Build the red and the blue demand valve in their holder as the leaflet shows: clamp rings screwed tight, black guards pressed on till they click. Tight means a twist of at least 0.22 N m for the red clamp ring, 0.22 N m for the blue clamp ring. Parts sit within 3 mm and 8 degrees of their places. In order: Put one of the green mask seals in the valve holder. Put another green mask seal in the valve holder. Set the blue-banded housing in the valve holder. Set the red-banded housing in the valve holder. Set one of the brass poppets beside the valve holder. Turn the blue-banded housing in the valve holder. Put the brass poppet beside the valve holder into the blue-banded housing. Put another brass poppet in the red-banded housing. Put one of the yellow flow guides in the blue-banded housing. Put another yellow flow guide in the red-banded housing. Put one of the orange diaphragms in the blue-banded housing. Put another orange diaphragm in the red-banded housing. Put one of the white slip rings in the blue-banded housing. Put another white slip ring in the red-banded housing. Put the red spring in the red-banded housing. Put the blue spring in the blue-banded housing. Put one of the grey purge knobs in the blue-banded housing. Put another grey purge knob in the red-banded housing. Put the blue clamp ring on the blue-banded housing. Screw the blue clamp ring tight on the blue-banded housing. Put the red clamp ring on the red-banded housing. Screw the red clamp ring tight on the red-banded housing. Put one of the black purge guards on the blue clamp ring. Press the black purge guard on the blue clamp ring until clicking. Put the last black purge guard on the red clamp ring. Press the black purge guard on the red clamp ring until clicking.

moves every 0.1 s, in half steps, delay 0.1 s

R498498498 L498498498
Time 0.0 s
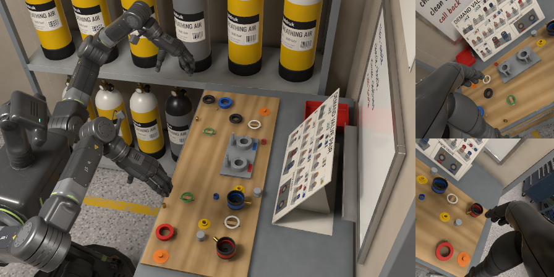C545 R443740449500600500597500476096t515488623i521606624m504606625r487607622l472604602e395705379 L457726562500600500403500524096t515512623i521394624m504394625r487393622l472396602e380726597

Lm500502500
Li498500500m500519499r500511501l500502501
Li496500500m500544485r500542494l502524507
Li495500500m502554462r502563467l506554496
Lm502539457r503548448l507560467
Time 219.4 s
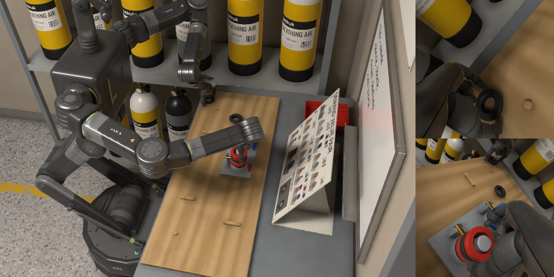C545 R510782517500600500483500599044t515506624i515587625m506543574r490540566l479539559e445736469 L484801613500600500448500415046t515495624i515412625m507456574r490460566l479461560e477717660

R496498498
hold
R498498500t500503500i500496500
R498498500498502500500t500509500i500490500
Rt500511500i500494500
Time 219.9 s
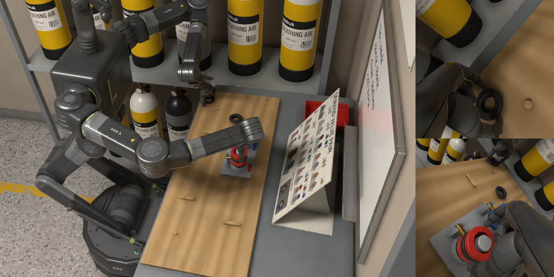C545 R510782516500600500483500598043t515507624i515586625m506543574r490540566l479539559e445736470 L483801613500600500448500415046t515495624i515412625m507456574r490460566l479461560e477717660

R498498500500504500500t500503500i500495500
R498498500500510500500t500499500
R498500500500524500500t500505499i500492499m500500499r500500498l500500499
R498500498500542498500t501512499i501488499m500500497r500500497l500500497
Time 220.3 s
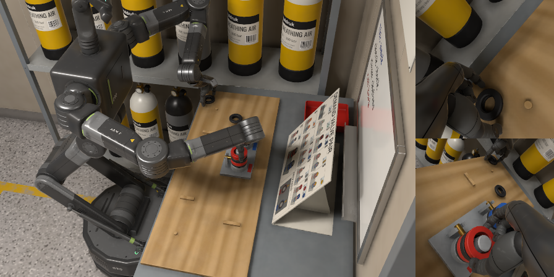C545 R510782516500600500486500599035t515512625i515579625m506543574r490540566l479539559e445736469 L483801613500600500448500415046t515495624i515412625m507456574r490460566l479461560e477717660

R498502498500568498500t502514498i501487498r500500497
R498502498500588500500t502515498i501485498m500500497r500500497l501500497
R498502498500598500500m500500497r500500497
R498502498500600500500i501484498m500500497r500500497l501501498
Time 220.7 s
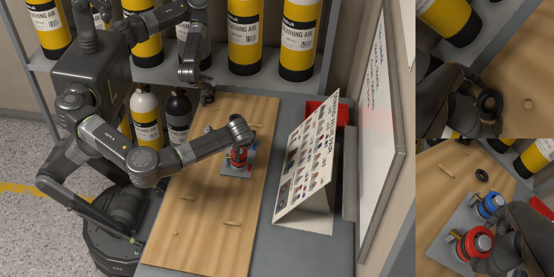C545 R510783516500600499528501596032t515514624i515578625m506543571r490540563l479540556e437737460 L483801613500600500448500415046t515495624i515412625m507456574r490460566l479461560e477717660

R498502498500600500500m500500497r500500497l500500498
R496502498500602500500
R496502498500602500500m500500497r500501497l500500498
R498504498498600500500
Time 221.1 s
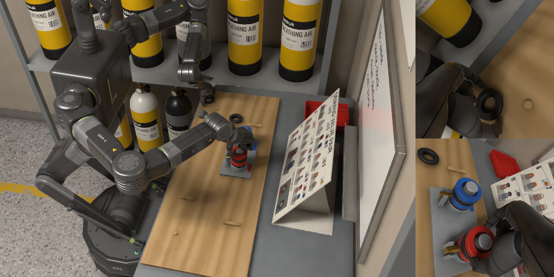C545 R510783516499600500583501556031t515515624i515578625m506543567r490540559l479540554e430732453 L483801613500600500448500415046t515495624i515412625m507456574r490460566l479461560e477717660

R498504500498600500500m500500497l500501498
R498502500498602500500m500501498r499501499
R498502500498602500500
R498502498498602500500
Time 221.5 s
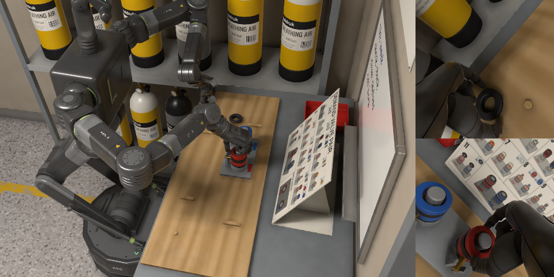C545 R510783516500600501600500491031t515515624i515578625m506544563r490541557l479541551e435731457 L483801613500600500448500415046t515495624i515412625m507456574r490460566l479461560e477717660

R498502498498602502500m500501499r500502499l500501500
R496502498498602502500
R496502500498602502500
R496502500498602502500
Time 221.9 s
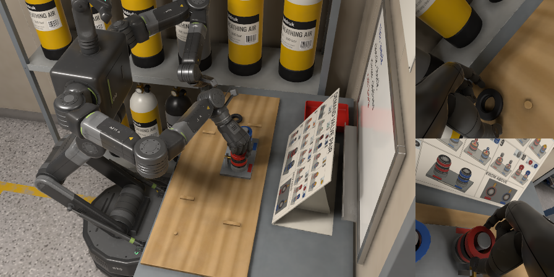C545 R510783516500600501570501429032t515514624i515578625m506545562r490543556l478542551e445734469 L483801613500600500448500415046t515495624i515412625m507456574r490460566l479461560e477717660

R496504500498602502500
R496502502498600504500
R496502502500598502500
R496500500500592502500
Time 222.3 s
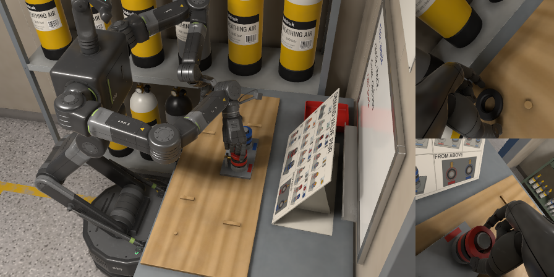C545 R510783516500600500508500400032t515514624i515578625m506545562r490543556l478542551e453734485 L483801613500600500448500415046t515495624i515412625m507456574r490460566l479461560e477717660

R496500500500582502500
R496500502500568502500
R496500502500552500500
R496500502502530500500
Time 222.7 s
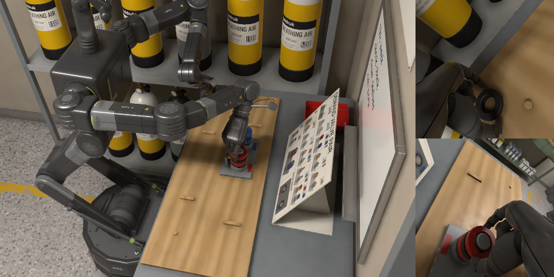C545 R510783516500600500453500412032t515514624i515578625m506545562r490543556l478542551e457725497 L484801613500600500448500415046t515495624i515412625m507456574r490460566l479461560e477717660

R496500502502512500500
hold
hold
R498498500t501511499i501488498
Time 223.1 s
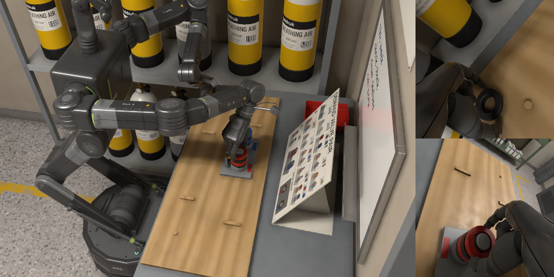C545 R510783516501600500442500419032t515514624i515578625m506545562r490543556l478542551e458724499 L483801613500600500448500415046t515495624i515412625m507456574r490460566l479461560e477717660

R498500502500496502500t500504500i500496500e498490506
R498500502500488502500t500499500i500501500e500480506
R498500502500472500500t500499500i500501500
R498498500502438500500t499498500i500501500e491468468
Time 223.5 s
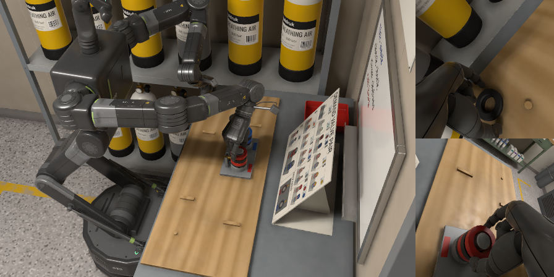C545 R510783516500600500446500416035t515513624i515580626m506545562r490543556l478542551e458722500 L484801613500600500448500415046t515495624i515412625m507456574r490460566l479461560e477717660

R498496498502406500500t499497500i500501500
R496496498500386500500t500494500i501505500m500499502r500499501l500499501e474452433
R496498498500382500500t500493500i501506500m500499506r500500503l500500503
R496496500500382500500t500496500r500499504l501498505
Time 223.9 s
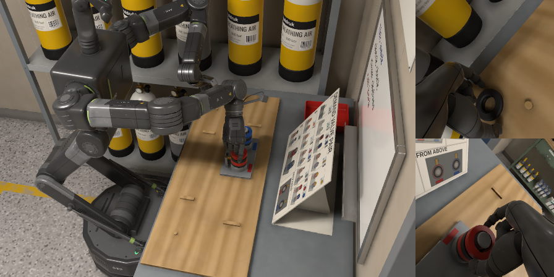C545 R510783516500600500509500400041t515508624i515584626m506544564r490542557l478541552e454714491 L484801613500600500448500415046t515495624i515412625m507456574r490460566l479461560e477717660

R496498500500382500500t500499500i500501500m500500506r500497505l500499503
R498496500502382500500t500501500m500500506r500497504l501498503
R498498498502384500500r500498503l501499503e442494411
R498498498502382500500m500500503r500500502
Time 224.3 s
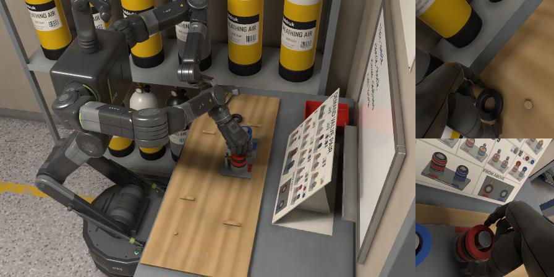C545 R510783516499600500579501438044t515506624i515587626m506544572r490540563l478539557e446710474 L484801613500600500448500415046t515495624i515412625m507456574r490460566l479461560e477717660

R498498498502384500500r500500502l500500502e442504427
R498496500502396498500
R498496498502412498500r500501502l500500501
R500498498502420500500
